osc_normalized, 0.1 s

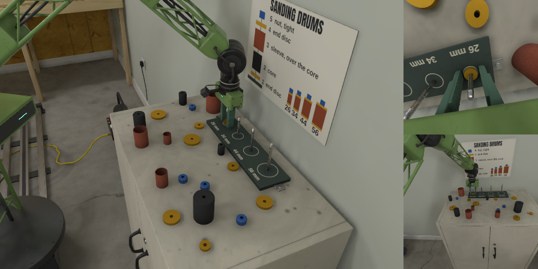R 973 168 12, 0 0 -100, -57 82 0, 35. Base. Camera 1069 -783 656, -15 79 -59, 98 20 1

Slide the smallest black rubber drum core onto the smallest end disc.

[-0.001, 0.000, 0.068, 0.000, 0.000, 0.000, 0.23, 0.000, 0.000, 0.000]
